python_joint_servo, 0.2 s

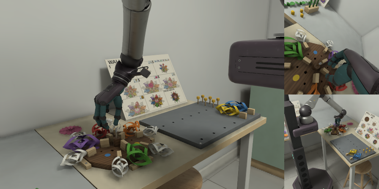R joints -40 77 -44 85 -80 -72 41, 528 202 67, 0 0 -100, -2 100 0, 25, tips 15 27 125, 24 66 126, 7 67 126, -10 41 63, -21 39 56. Torso joints 836. Base. Camera -92 581 339, 74 -62 -24, -65 -76 -3
arm.servo_j([-0.699, 1.350, -0.772, 1.485, -1.390, -1.257, 0.707])
arm.gripper.move(0.025)
arm.move_thumb(0.015, 0.027, 0.125)
arm.move_index(0.024, 0.066, 0.126)
arm.move_middle(0.007, 0.067, 0.126)
arm.move_ring(-0.010, 0.041, 0.063)
arm.move_little(-0.021, 0.039, 0.056)
torso.move(0.836)
base.move(0.000, 0.000, 0.000)

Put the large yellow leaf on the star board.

arm.servo_j([-0.653, 1.294, -0.812, 1.609, -1.432, -1.329, 0.600])
arm.gripper.move(0.024)
arm.move_thumb(0.015, 0.026, 0.125)
arm.move_index(0.023, 0.067, 0.126)
arm.move_middle(0.006, 0.066, 0.126)
arm.move_ring(-0.010, 0.041, 0.065)
arm.move_little(-0.022, 0.039, 0.058)
